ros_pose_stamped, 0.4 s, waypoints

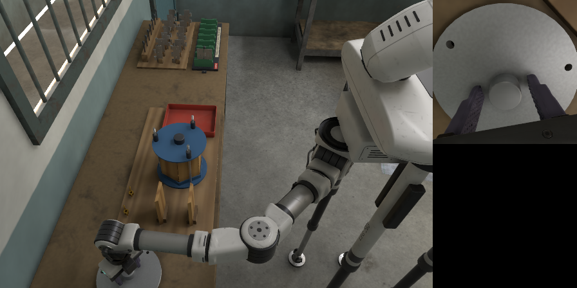R 843 260 847, -1 0 -100, -63 -78 0, 58. Camera 585 653 1829, 0 -68 -73, -100 -2 1
pose: {position: {x: 0.8431, y: 0.2601, z: 0.8473}, orientation: {x: 0.943, y: -0.334, z: -0.002, w: 0.002}}
gripper: {position: 0.0584}

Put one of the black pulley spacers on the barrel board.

pose: {position: {x: 0.8405, y: 0.2421, z: 0.9475}, orientation: {x: 0.943, y: -0.334, z: -0.002, w: 0.002}}
gripper: {position: 0.0344}
